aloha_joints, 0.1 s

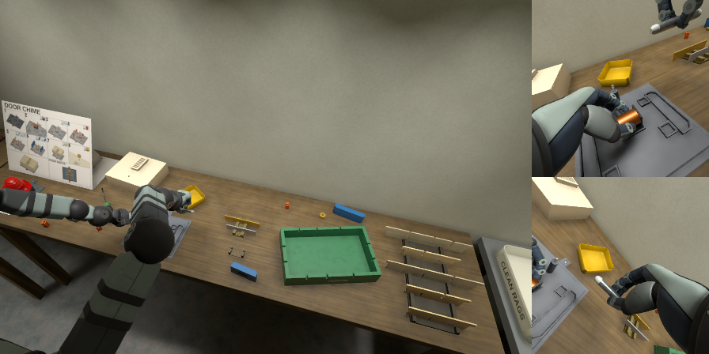R joints 118 13 43 81 39 2 -20, 639 -120 150, 0 0 -100, 100 1 0, 6, tips 13 30 104, 20 49 106, 6 50 104, -8 36 46. L joints 101 12 35 82 0 10 -2, 600 -1 41, -5 -58 -81, -100 1 5, 18, tips 13 -23 104, 20 -53 105, 4 -54 105, -9 -36 47. Torso joints 781. Base. Camera 122 -534 972, 67 15 -72, 26 -96 5
[1.760, 0.209, 0.612, 1.426, -0.002, 0.181, -0.042, 0.23, 0.013, -0.023, 0.104, 0.020, -0.053, 0.105, 0.004, -0.054, 0.105, -0.009, -0.036, 0.047, 2.059, 0.234, 0.743, 1.413, 0.687, 0.031, -0.346, 0.08, 0.013, 0.030, 0.104, 0.020, 0.049, 0.106, 0.006, 0.050, 0.104, -0.008, 0.036, 0.046, 0.781, 0.000, 0.000, 0.000]

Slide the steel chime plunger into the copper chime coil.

[1.748, 0.206, 0.610, 1.418, -0.006, 0.185, -0.044, 0.04, 0.017, -0.060, 0.085, 0.018, -0.036, 0.098, 0.004, -0.035, 0.096, -0.009, -0.037, 0.047, 2.059, 0.233, 0.743, 1.410, 0.687, 0.030, -0.346, 0.00, 0.015, 0.046, 0.099, 0.018, 0.039, 0.102, 0.005, 0.043, 0.101, -0.008, 0.035, 0.047, 0.781, 0.000, 0.000, 0.000]
